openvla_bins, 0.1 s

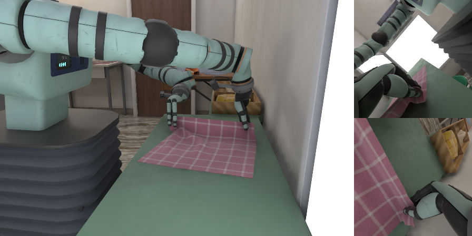R 206 26 797, 19 97 -14, 21 10 97, 0, tips 15 33 105, 18 46 105, 4 39 106. L -17 16 847, -8 97 -22, 17 23 96, 0, tips 10 -34 106, 18 -41 105, 1 -41 106. Base. Camera 297, -1 -96 -29

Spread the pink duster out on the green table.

128 130 130 128 129 127 0 128 128 128 128 128 128 128 128 128 128 130 131 128 129 128 0 128 128 128 128 128 128 128 128 128 128 128 128
